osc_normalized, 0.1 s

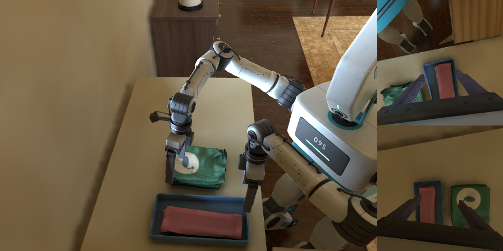R 554 -223 938, 21 7 -97, -69 -70 -20, 121. L 400 -20 924, 13 7 -99, 58 80 14, 103. Base. Camera 778 371 1790, -30 -63 -72, -88 47 -5

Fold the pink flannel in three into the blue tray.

[-0.084, -0.043, 0.017, 0.003, 0.023, -0.085, -1.00, -0.009, 0.039, 0.016, -0.007, 0.008, -0.003, -1.00, 0.000, 0.000, 0.000]
